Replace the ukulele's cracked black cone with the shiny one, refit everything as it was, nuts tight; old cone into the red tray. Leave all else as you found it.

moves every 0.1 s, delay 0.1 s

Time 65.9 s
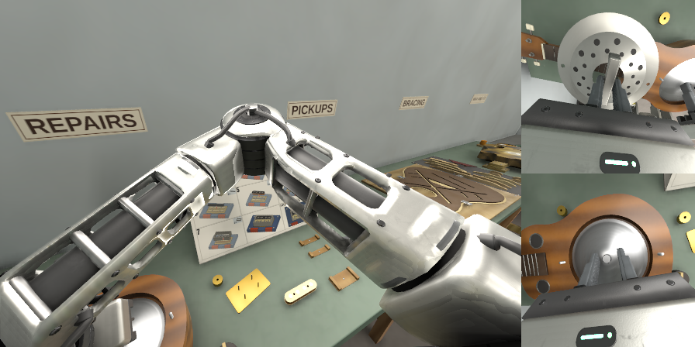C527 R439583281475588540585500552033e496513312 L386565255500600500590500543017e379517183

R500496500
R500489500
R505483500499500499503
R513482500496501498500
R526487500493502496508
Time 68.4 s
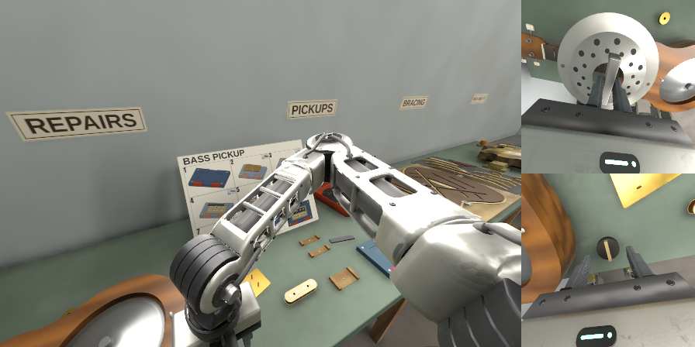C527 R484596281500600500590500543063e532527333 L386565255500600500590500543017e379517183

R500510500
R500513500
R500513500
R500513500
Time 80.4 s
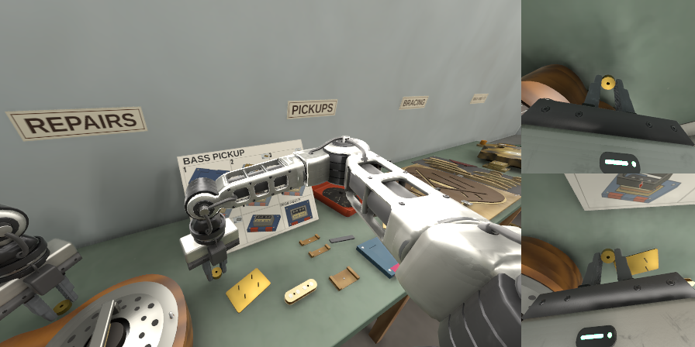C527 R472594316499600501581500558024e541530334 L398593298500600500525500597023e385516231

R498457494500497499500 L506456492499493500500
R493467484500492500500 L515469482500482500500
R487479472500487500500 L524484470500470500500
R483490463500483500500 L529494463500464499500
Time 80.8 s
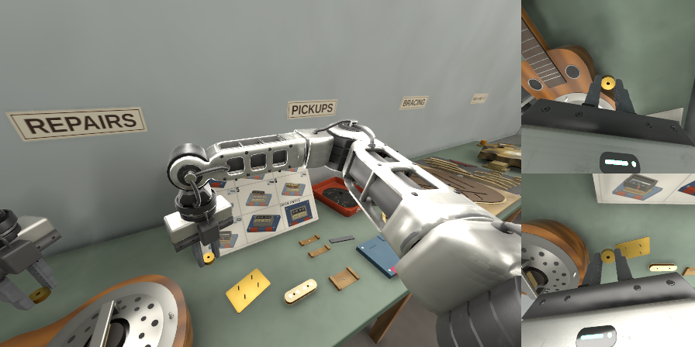C527 R469577311500600500576500565024e539522333 L403576292499600501505500600023e385507225

R481497459500481500500 L530499462500462499500e499486477
R482501460499481500500 L530501463499462499500e501486481
R484502466499483500500 L527502466499466499500
R489505478500489500500 L518506477499477500500
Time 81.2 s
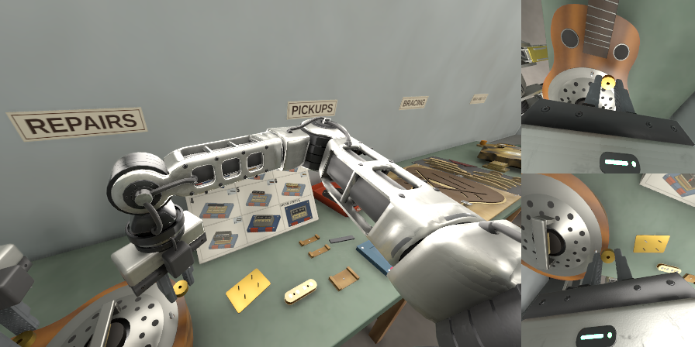C527 R462576294500600500555500584024e526520330 L416576275500600500451500587023e385501214

R494508489500495500500 L509509489499488500500
R498506496 L504506497
R500503500 L501502499500499500500
hold
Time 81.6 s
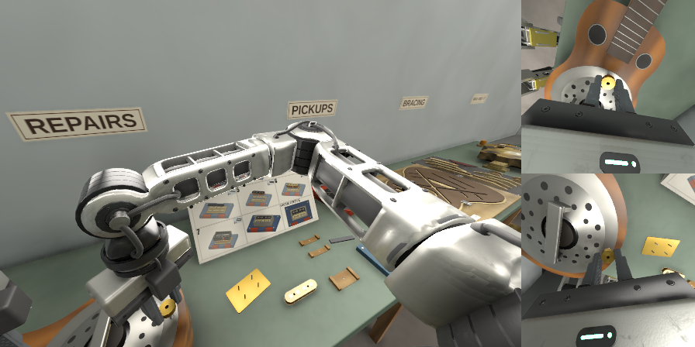C527 R459578289500600500548500588024e520521329 L420578271500600500437500578023e385500212

hold
L500500501
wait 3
R500501500 L499501500
R500502499 L499503499
R500505499 L500506499
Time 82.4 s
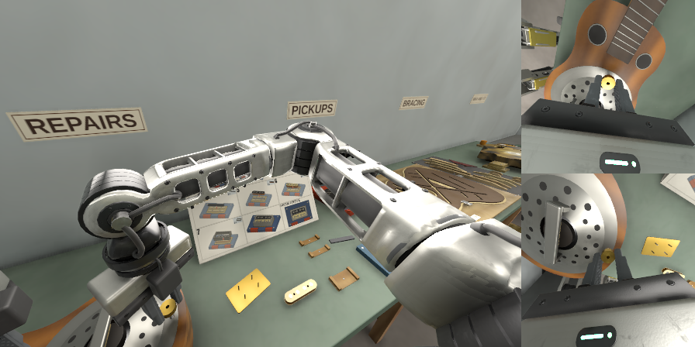C527 R459579290500600500548500588024e520521329 L420579271500600500437500578023e385500212

R500507500 L500507500
R500505500 L500505500
R500502500 L500503500
hold
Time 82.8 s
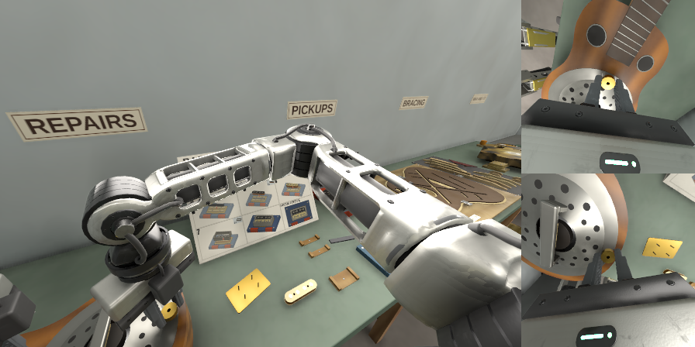C527 R459581289500600500548500588024e519523329 L420581271500600500437500578023e384501213

hold
hold
R500502500e501497500 L500502500
R500504500 L500504500
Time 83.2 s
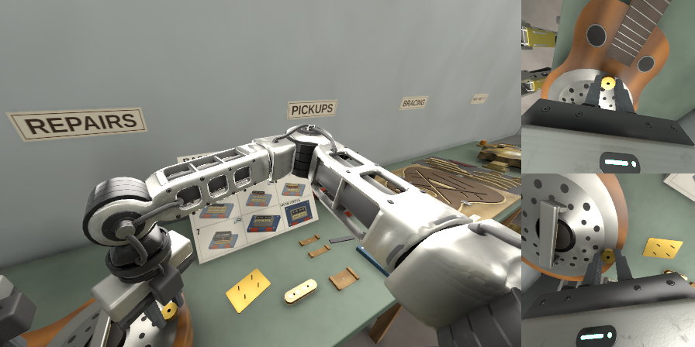C527 R459581289500600500548500588024e519523329 L420581271500600500437500578023e384501213

R500504500 L500504500
R500502500500503500500 L500502500500503500500
R500501499500518500500 L500501500500518500500
R500501500500534500500 L500501500500535500500
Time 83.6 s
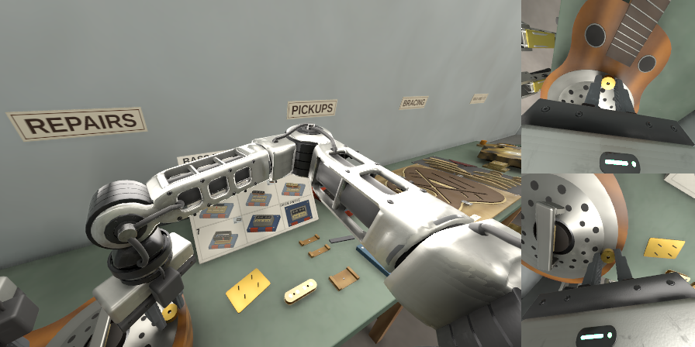C527 R459583289500600500553500585024e519522329 L420582271500600500441500581023e384502213

R500501500500547500500 L500501500500547500500e497505499
R500501500500555500500 L500501500500555500500
R500501500500558500500 L500501500500558500500
R500501500500558500500 L500501500500558500500e497507499
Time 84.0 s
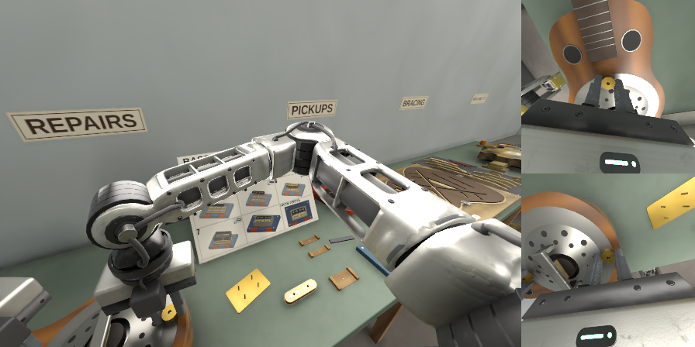C527 R459583290500600500596500527024e520521329 L420583271500600500511500599023e383505213

R500501500500558500500 L500501500500559500500
R500501500500558500500e499492498 L500501500500559500500e498506499
R500501500500559500500 L500501500500558500500
R500501500500559500500 L500501500500558500500
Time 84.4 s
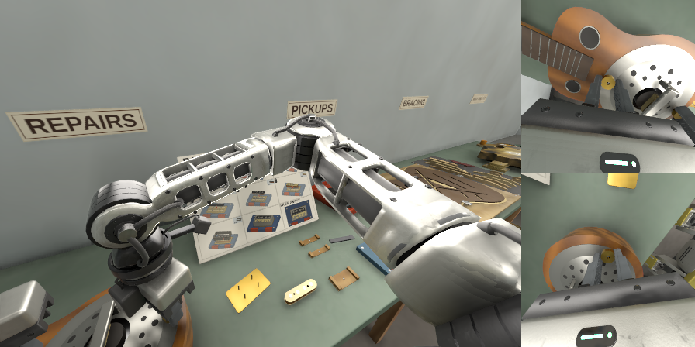C527 R459582290500600500582500442024e519518328 L420582271500600500584500554023e382507213

R500501500500558500500 L500501500500559500500e498505500
R500501500500558500500 L500501500500559500500
R500501500500558500500 L500501500500558500500
R500501500500559500500e499491497 L500501500500558500500e499505500
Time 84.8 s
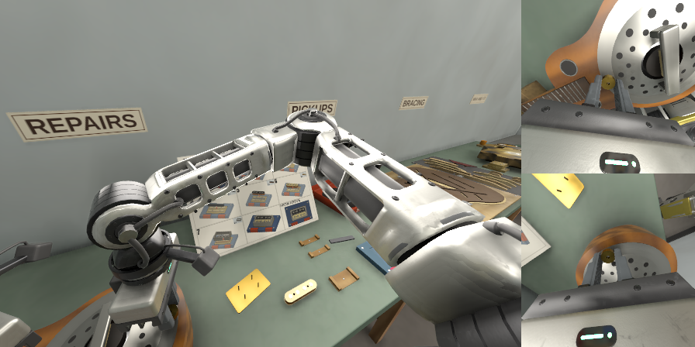C527 R459583290500600500507500400024e520516328 L420583271500600500595500469023e381510213

R500501500500559500500 L500501500500558500500
R500501500500558500500 L500501500500558500500
R500501500500558500500 L500501500500559500500e499504500
R501501500500558500500 L500501500500559500500
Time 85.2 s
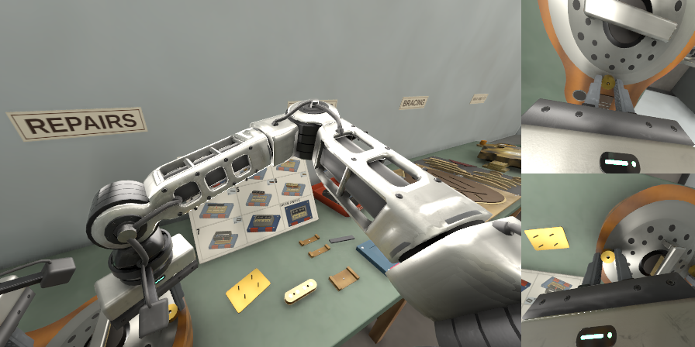C527 R459583290500600500427500432024e519512327 L420583271500600500536500407023e380513212

R501501500500558500500 L500501500500558500500
R501501500500559500500e499488496 L500501500500558500500e499504500
R501501500500559500500 L500501500500558500500
R501501500500555500500 L500501500500556500500
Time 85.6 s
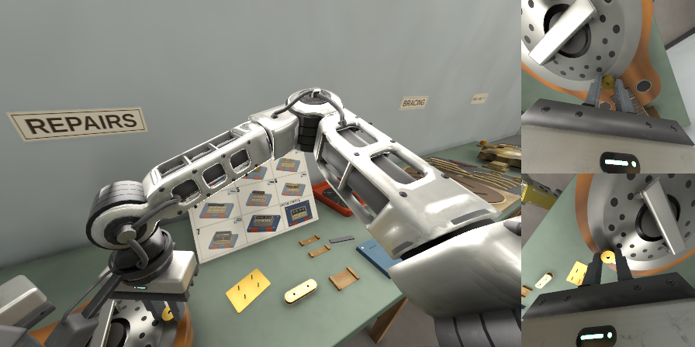C527 R459583289500600500401500514024e519508325 L420583271500600500450500413023e379515212

R501501500500540500500 L500501500500541500500
R501501500500524500500 L500501500500523500500e500498499
R501501500500511500500 L500501500500510500500
L500501500500503500500
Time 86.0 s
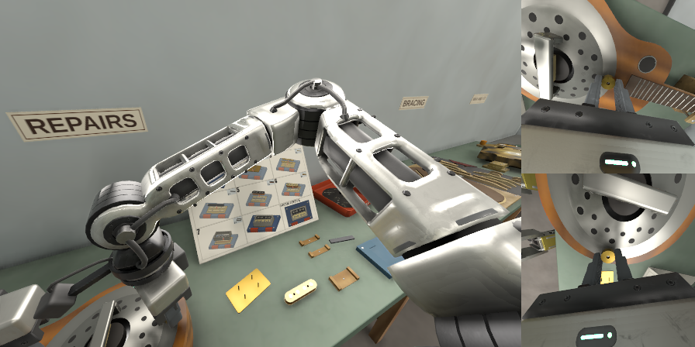C527 R459583289500600500422500562024e519505324 L420583271500600500413500450023e379515212

hold
hold
R501501500500500500510 L500501500500500500511
hold
hold
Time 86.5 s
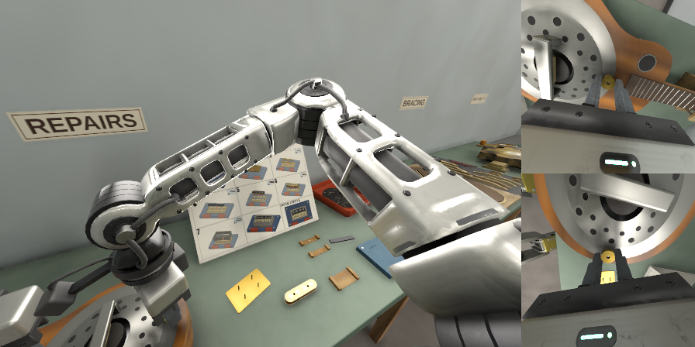C527 R460583289500600500423500563033e519505324 L420583271500600500412500452026e379515212

hold
R499499500500490500500 L500500500500490500500
R499499500500473500500 L500500500500473500500
R500500500500458500500 L500500500500458500500
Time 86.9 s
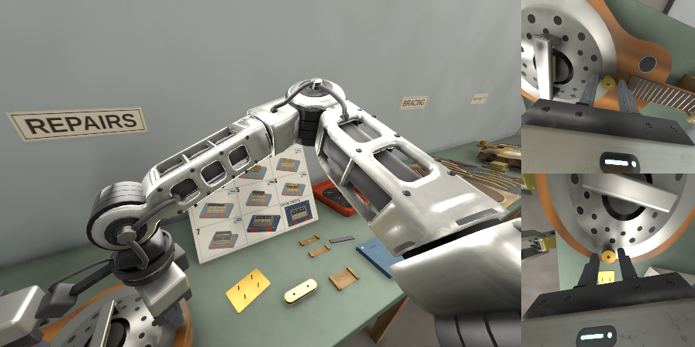C527 R460583289500600500419500558034e519505324 L420583271500600500416500446034e379515212

R500500500500448500500 L500500500500448500500
R500500500500443500500 L500500500500443500500e502494501
R500500501500442500500 L500500500500442500500
R500500500500442500500e501508503 L500500500500442500500
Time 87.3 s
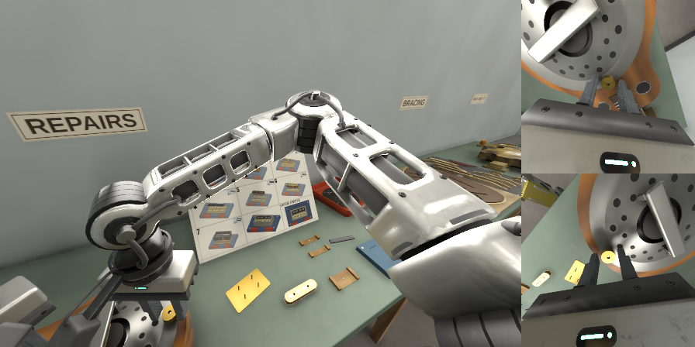C527 R460583289500600500401500488034e519509326 L420583271500600500474500403034e380514212

R500500500500442500500 L500500500500442500500
R500500500500441500500 L500499500500442500500e502494501
R500500500500441500500 L500500500500441500500
R500500500500442500500 L500500500500441500500
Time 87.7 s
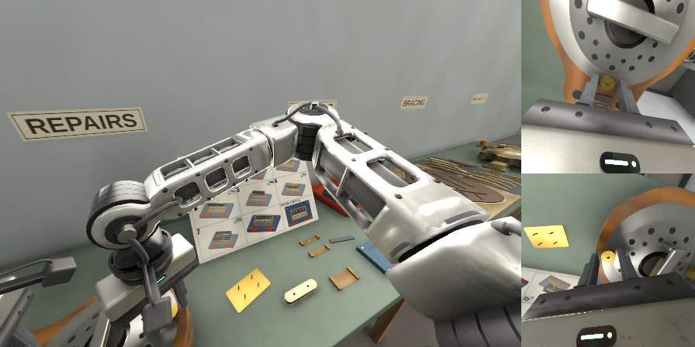C527 R460583290500600500447500415034e520513327 L420583271500600500558500419034e380512212

R500500500500442500500 L500500500500442500500e502494500
R500500500500442500500e501503501 L500500500500442500500
R500500500500442500500 L500500500500442500500
R500500500500441500500 L500500500500442500500
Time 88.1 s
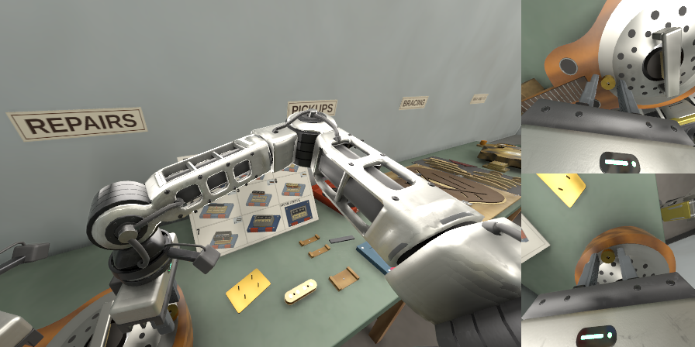C527 R460583289500600500532500405034e520516328 L420583271500600500600500494034e381510212

R500500500500441500500 L500500500500441500500e503492501
R500500500500442500500 L500500500500441500500
R500500500500442500500 L500499500500442500500
R500500500500442500500 L500500500499442500500e503493502
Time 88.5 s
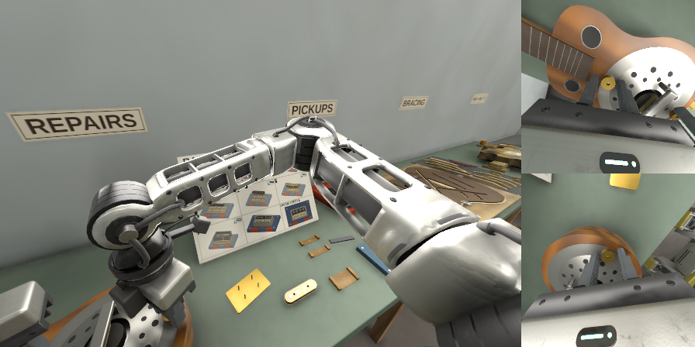C527 R459583289500600500594500465034e520519328 L420583271500600500567500574034e382507213

R500500500500442500500 L500500500500442500500
R500500500500442499500 L500500500500442500500
R500500500500441499500e499502500 L500500500500441500500e504491501
R499500500500451500500 L500500500500451500500
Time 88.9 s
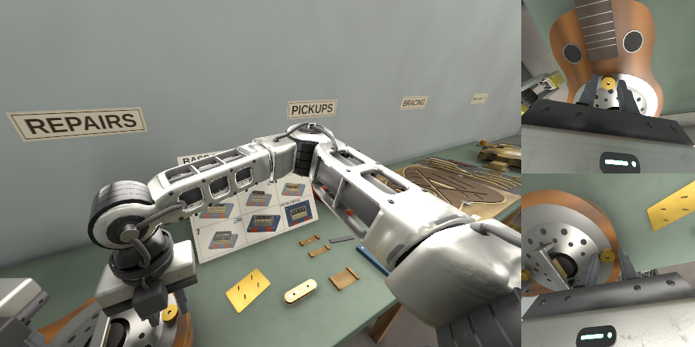C527 R460583290500600500586500550034e520522329 L420583271500600500486500599034e383505213

R500500500500468500500 L500499500500468500500
R500500500500483500466 L500500500500484500466
L500500500500494500500
L500500500
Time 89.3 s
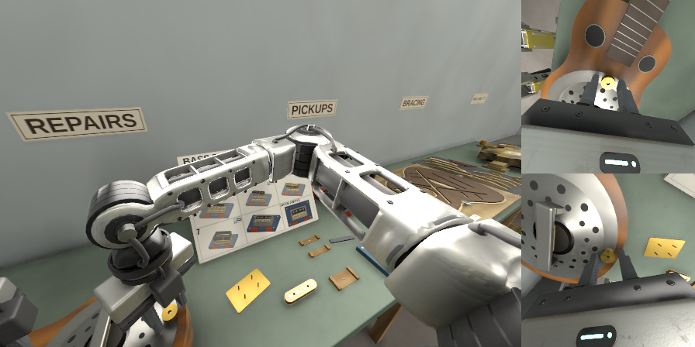C527 R459583289500600500549500587025e520523329 L420583271500600500438500578023e384502213

hold
R500500500500510500500 L500500500500510500500
R500500500500527500500 L500500500500527500500
R500500500500542500500 L500500500500542500500
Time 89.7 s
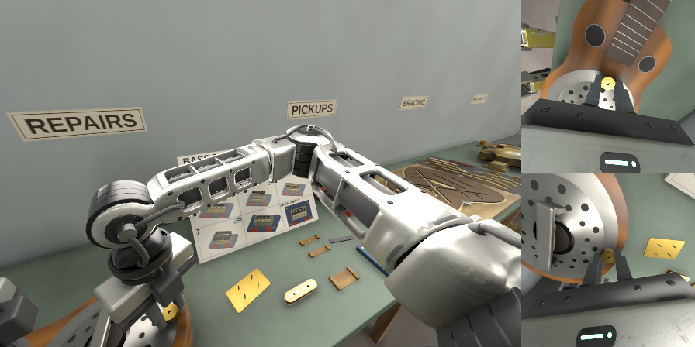C527 R459583289500600500553500585023e520523329 L420583271500600500441500581023e384502213

R500500500500551500500 L500500500500552500500e498505500
R500500500500556500500 L500500500500556500500
R500500500500558500500e501491499 L500500500500558500500
R500500500500559500500 L500500500500558500500
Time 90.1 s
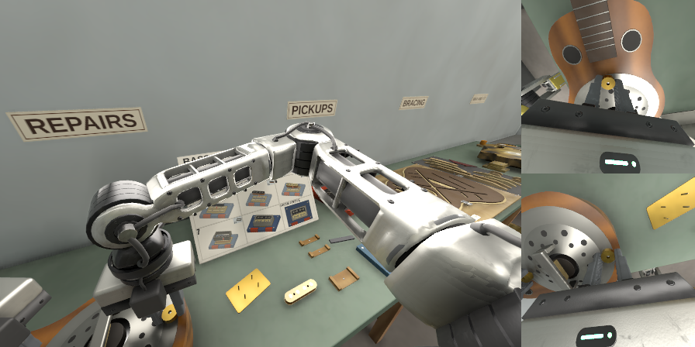C527 R459583289500600500596500527023e520521329 L420583271500600500511500599023e383505213

R500500500500559500500 L500500500500558500500e498505500
R500500500500558500500 L500500500500559500500
R500500500500558500500 L500500500500559500500
R500500500500559500500 L500500500500558500500e499505501
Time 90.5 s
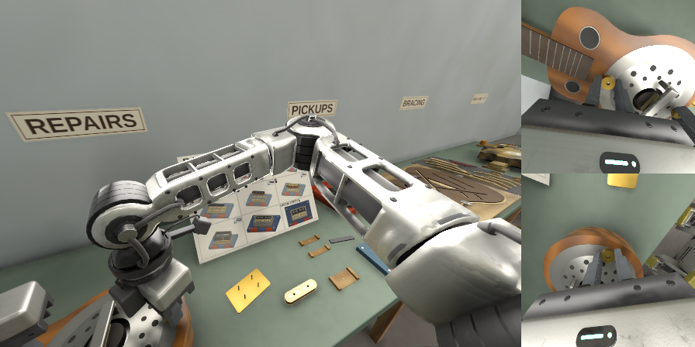C527 R459583289500600500582500442023e520518328 L420583271500600500584500554023e381508213

R500500500500559500500 L500500500500558500500
R500500500500558500500 L500500500500559500500
R500500500500558500500 L500500500500559500500e498504499
R500500500500558500500 L500500500500558500500
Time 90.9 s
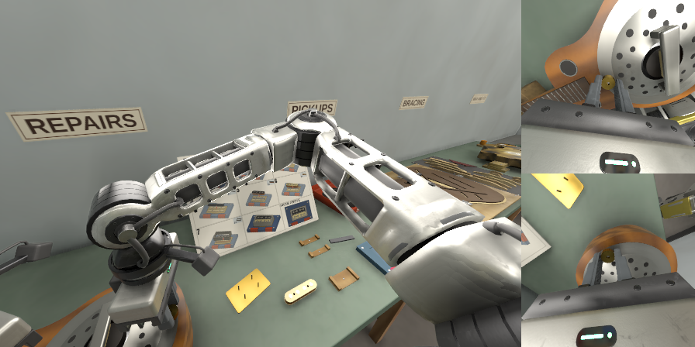C527 R459583289500600500507500400023e520516328 L420583271500600500595500469023e380511213

R500500500500558500500e500489497 L500500500500558500500
R500500500500559500500 L500500500500558500500
R500500500500559500500 L499500500500558500500e499503499
R500500500500558500500 L499500500500559500500
